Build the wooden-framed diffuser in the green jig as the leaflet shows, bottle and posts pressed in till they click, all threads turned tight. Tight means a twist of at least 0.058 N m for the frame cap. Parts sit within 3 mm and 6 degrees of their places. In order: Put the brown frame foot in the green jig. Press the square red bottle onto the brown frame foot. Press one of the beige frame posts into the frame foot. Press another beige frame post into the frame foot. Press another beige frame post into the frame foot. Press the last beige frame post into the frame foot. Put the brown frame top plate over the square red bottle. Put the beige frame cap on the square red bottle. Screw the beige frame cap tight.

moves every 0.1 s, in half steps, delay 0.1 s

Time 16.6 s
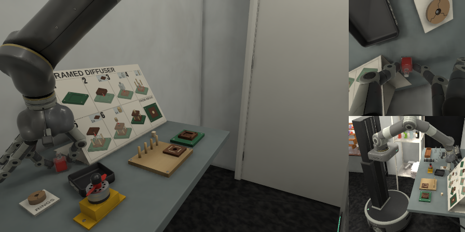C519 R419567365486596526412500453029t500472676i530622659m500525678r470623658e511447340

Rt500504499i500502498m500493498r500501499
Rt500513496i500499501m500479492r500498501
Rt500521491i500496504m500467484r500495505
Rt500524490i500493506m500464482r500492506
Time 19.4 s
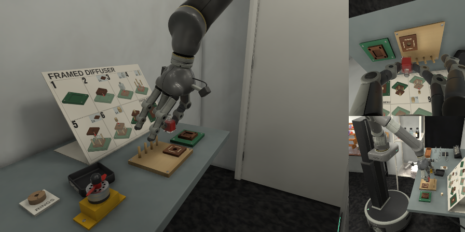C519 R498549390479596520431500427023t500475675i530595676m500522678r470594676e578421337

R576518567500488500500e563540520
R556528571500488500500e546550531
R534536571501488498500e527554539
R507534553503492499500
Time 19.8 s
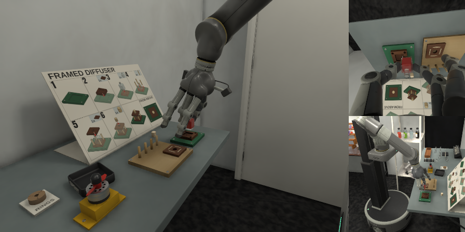C519 R513554405476596517439499421023t500475675i530595676m500522678r470594676e593431342

R487524530502496501500
R487510512
hold
hold
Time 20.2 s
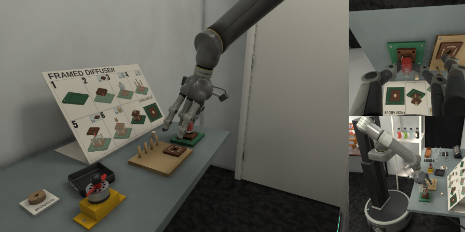C519 R512559412476596517442499419023t500475675i530595676m500522678r470594676e593438348

hold
R500500500
hold
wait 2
R500510500498500499500
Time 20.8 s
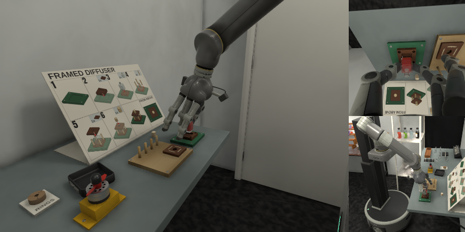C519 R512559412476596517442500419023t500475675i530595676m500522678r470594676e593438348

R500520500
R499522502498500499500
R500520500
R500518500
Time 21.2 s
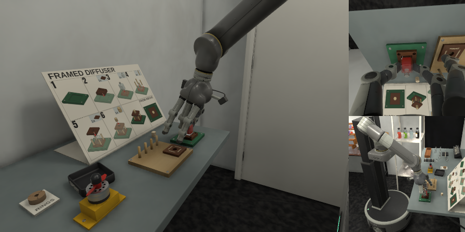C519 R512562412476596516442499419023t500475675i530595676m500522678r470594676e592440350

R501518498
hold
R501516498
hold
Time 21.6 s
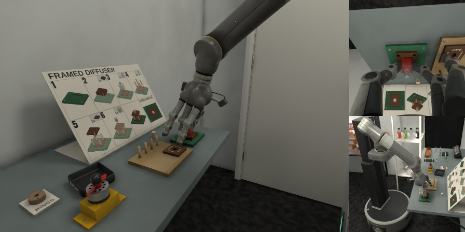C519 R512564412476596516442499419023t500476675i530595676m500522678r470594676e591441350

hold
R501512498t500512496m500480493
R501508498t500499500m500499500
R501504498t500499500m500501500
R501502498t500498500m500502500
R501498498t500497500m500503500
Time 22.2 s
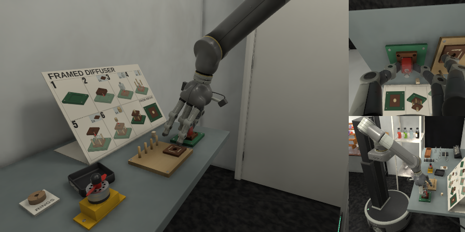C519 R512564412476596516442499419027t500474675i530595676m500524678r470594676e592441350

R498494499t500495500i500509496m500505500r500509496
R500482500t500495500i500516492r500519490
R500470500t500497501i500517490r500520488
R500458500i500516489r500516489
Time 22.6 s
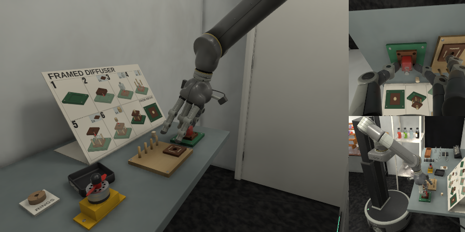C519 R512561412476596516441499419037t500469675i530606670m500529678r470608670e592440349

R495452496498500499500i500514490r500512490
R472454482494510498500r500509493e481474487
R444462465491524495500i500506495e450470493
R420482455486538491500r500503498e418476503
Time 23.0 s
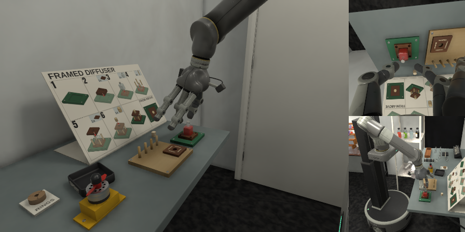C519 R508551409478596514437497423038t500468676i530622659m500529678r470623658e591435346

R412502450481548489500i500502498
R415516451475552491500
R427526455477552494500
R451532470480546497500
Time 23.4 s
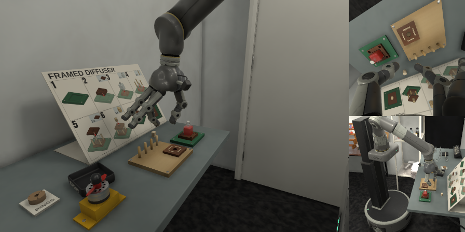C519 R490552398488599505413492452038t500468676i530624657m500530678r470625657e571432348

R476530485484538498500
R493518495489522500500
hold
R500500500500500500500
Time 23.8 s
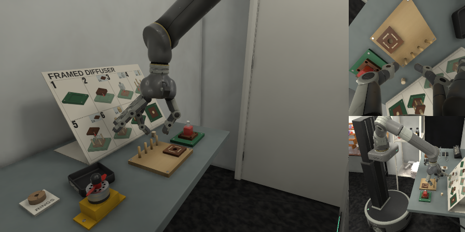C519 R485557395490599497404490475038t500468676i530624657m500530678r470625657e563437352

hold
hold
R502508501t500505500m500492500
R500516500m500490500
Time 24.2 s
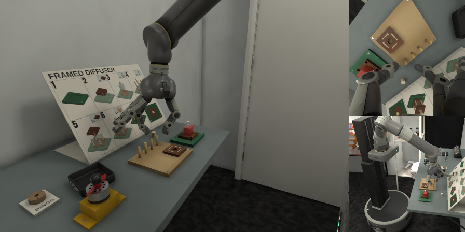C519 R484557395490599497404490475038t500468676i530624657m500529678r470625657e563437352

R498522499t500505500m500495500
R498524499t500505500m500496500
R501520498t500505500e503514510
R502514501t500503499m500496499
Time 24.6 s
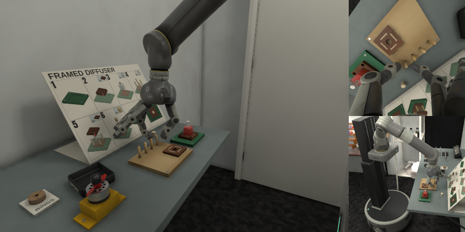C519 R484562395490599497404490474024t500475676i530624657m500521678r470625657e562439354

Rt500508498i500495504m500487496r500497503
R498502499t500502499i500500501m500497499r500499500
Rt500506499i500496503m500493498r500498502
Rt500499501i500503498m500506502r500502498
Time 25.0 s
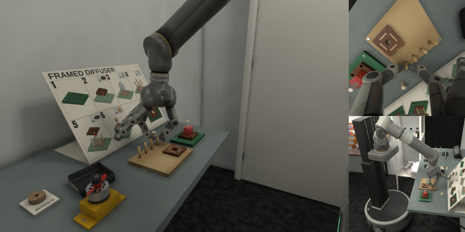C519 R484564395490599497404490474011t500480675i530622659m500514676r470622659e563441355

Rt500498501m500506502r500502498
hold
Rr500504496
Rr500503497
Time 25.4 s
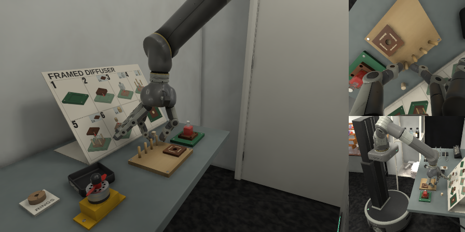C519 R484564395490599497404490474017t500479676i530625657m500519678r470621660e563441355

hold
Rr500503497
Rt500504500m500496500r500504496
hold
R502500501t500504500m500495500
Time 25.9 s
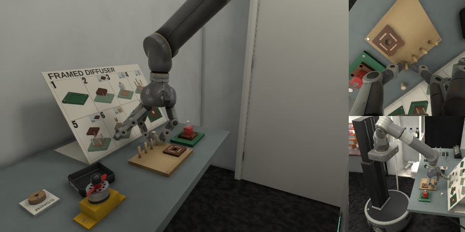C519 R484564395490599497404490474014t500480676i530625657m500517678r470620661e563441355

Rt500504500m500495500
Rt500504500m500495500
Rt500504500m500495500
Rt500501500m500499500
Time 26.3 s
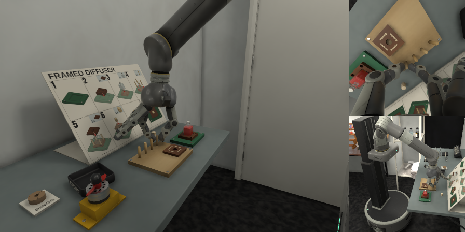C519 R485564395490599497404490474005t500484676i530625657m500513678r470620661e563441355

Rt500508497i500498502m500486494r500503497
Rt500517492i500495505m500473485r500499500
Rt500523488i500491508m500465479r500496503
Ri500491507m500467480r500495504
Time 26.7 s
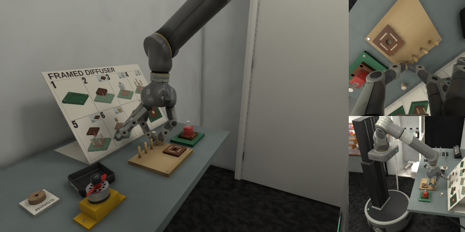C519 R485564395490599497404490474001t500486675i530621660m500510677r470616665e563441355

Rt500523488i500492506m500466480r500496503
Rt500522489i500492506r500497502
Ri500492505
hold
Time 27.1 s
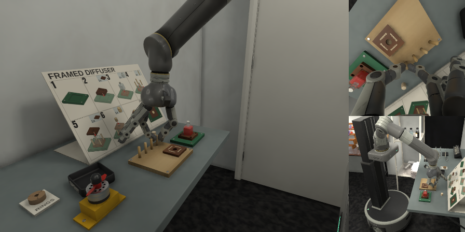C519 R485564395490599497404490474001t500486675i530611668m500510677r470609669e563441355

Ri500496502r500497502
R500496500i500494503
R500484500i500493504
R502470501
R508454507i500495502
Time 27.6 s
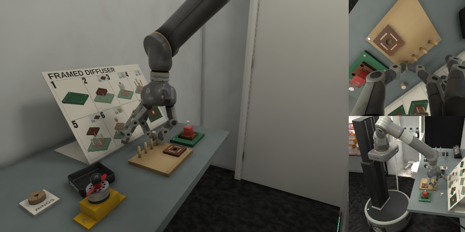C519 R485562395490599497404490474001t500486675i530602673m500510677r470606671e563440354

R519444519
R542448538
R558456557i500497501
R568474566
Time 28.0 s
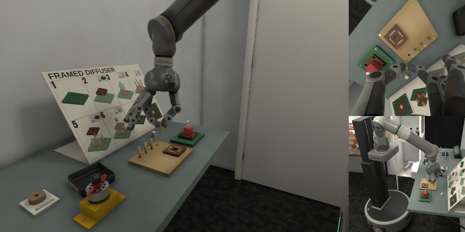C519 R489551399490599498404490474001t500486675i530597675m500510677r470606671e567435351

R571494570e538520511
R567516564
R558530557500500500500
R536534536
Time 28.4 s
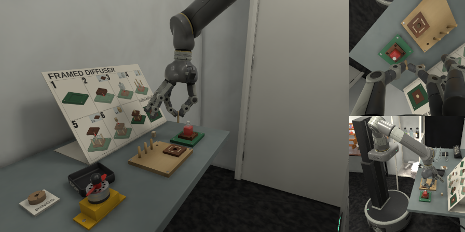C519 R505549414490599497404489474001t500486675i530594676m500510677r470606671e575439353

R517532517
R507520505
hold
hold
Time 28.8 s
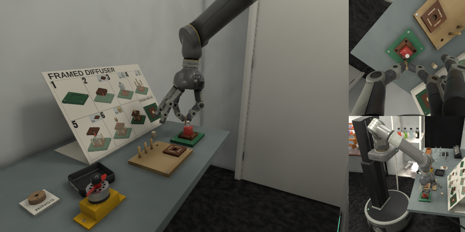C519 R510556419490599497404489474001t500486675i530594676m500510677r470606671e576443355

hold
hold
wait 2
R498510499
R498518499
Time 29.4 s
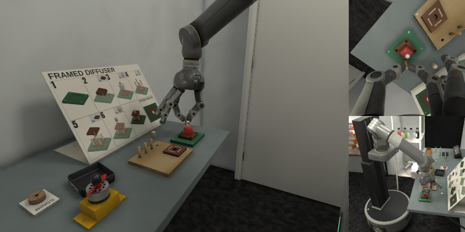C519 R510556419490599497404490474001t500486675i530594676m500510677r470606671e576443355

R500522500
R500518500
R500516500
R500516500
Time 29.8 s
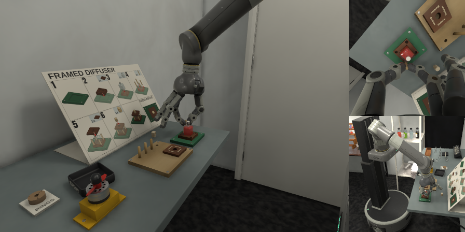C519 R510560419490599497404490474001t500486675i530594676m500510677r470606671e576445357

R500518500
R500522500
hold
hold
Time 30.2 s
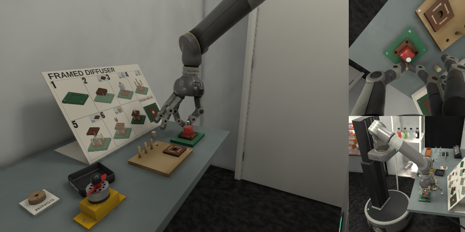C519 R510562419490599498404490474000t500487674i530594676m500510677r470606671e576446357

R501510498
hold
hold
R501508498t500511496m500482492
R501504498t500500499m500499500
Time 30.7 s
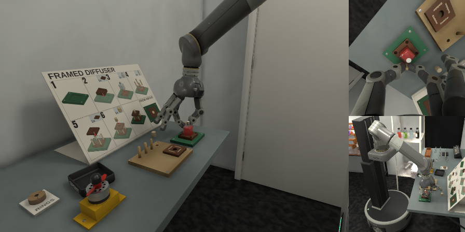C519 R510562419490599498404490474001t500487674i530594676m500510677r470606671e576446357

R500502500t500499500m500501500
R500500500t500497500m500502500
R500498500t500497500m500503500
R500494500t500494500i500509496m500505499r500505496
